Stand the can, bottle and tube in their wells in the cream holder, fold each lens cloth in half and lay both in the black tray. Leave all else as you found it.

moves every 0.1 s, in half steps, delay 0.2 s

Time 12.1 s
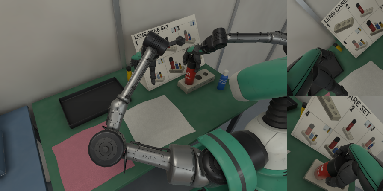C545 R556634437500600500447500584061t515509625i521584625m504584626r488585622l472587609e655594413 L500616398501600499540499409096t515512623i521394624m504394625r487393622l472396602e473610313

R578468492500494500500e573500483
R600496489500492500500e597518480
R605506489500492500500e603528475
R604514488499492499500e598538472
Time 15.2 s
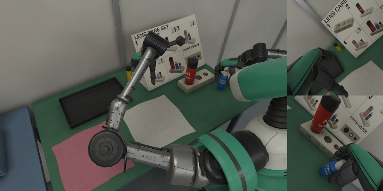C545 R598653432500600500436500577042t515518624i521575625m504575625r488576622l472577609e698614397 L500616398501600499540499409096t515512623i521394624m504394625r487393622l472396602e473610313

Rt500504500i500495500m500495500r500495500l500495500
Rt500504500i500495500m500495500r500495500l500495500
Rt500504500i500495500m500495500r500495500l500495500
Rt500499500i500499500m500495500r500495500l500495500
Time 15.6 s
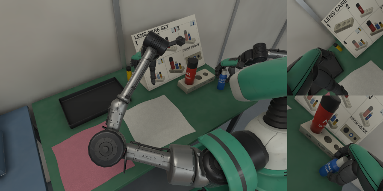C545 R598653432500600500436500577032t515522625i521569626m504569625r488569622l472571609e698614397 L500616398501600499540499409096t515512623i521394624m504394625r487393622l472396602e473610313

Rm500495500r500495500l500495500
Rt500504499i500497499m500500499r500494500l500495500
Rt501515497i499493498m500499499r500496500
Rt501521495i499490497m500498498
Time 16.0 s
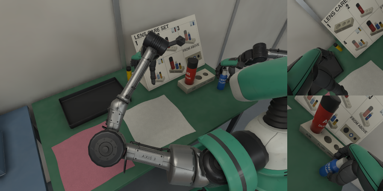C545 R598653432500600500436500577032t515520625i521568625m504566626r488564622l472566609e698614397 L500616398501600499540499409096t515512623i521394624m504394625r487393622l472396602e473610313

Rt501518496i499491498m500496499
R500498500i500490498
R499484501m500495499
R494462502i500489497
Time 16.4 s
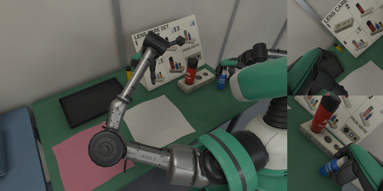C545 R598653432500600500436500577029t515524624i521569625m504567625r488562622l472564609e698614397 L500616398501600499540499409096t515512623i521394624m504394625r487393622l472396602e473610313

R478444511e473468518 Le499500501
R455438521
R431450534501506499500t502519495i499488497m501494498
R414472542500514500500t502521494i499487496
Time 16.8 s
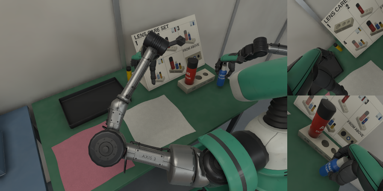C545 R594644434500600500436500577029t515524624i522568625m504567625r488562622l472564609e693609401 L501616398500600499540499409096t515512623i521394624m504394625r487393622l472396602e473610313

R410490543500516500500t502522493i499486496m501493497
R414500542500514500500t502522494
R433506533503510500500e430484527
R453512523501508501500e454486514
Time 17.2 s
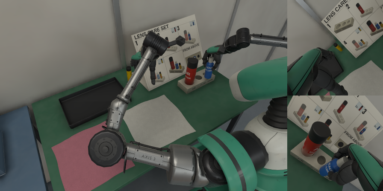C545 R574641444501600499444501583028t515524624i522568625m504567625r488562622l472564609e675603411 L500616398500600499540499409096t515512623i521394624m504394625r487393622l472396602e473610313

R477512513501504501500e475498508
R491504505e494500502
hold
hold
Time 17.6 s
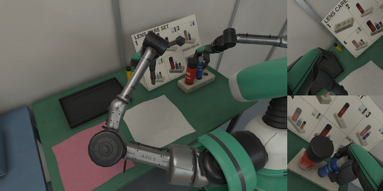C545 R570643446501600500446500584028t515524624i522568625m504567625r488562622l472564609e668602413 L500616398501600499540499409096t515512623i521394624m504394625r487393622l472396602e473610313

hold
R500502500
R503504497
R503506495
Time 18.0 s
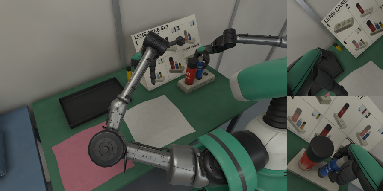C545 R570643446500600500446500584028t515524624i522568625m504567625r488562622l472564609e668601413 L500616398501600499540499409096t515512623i521394624m504394625r487393622l472396602e473610313

R503508495
R501510499
R501512499
R500512500
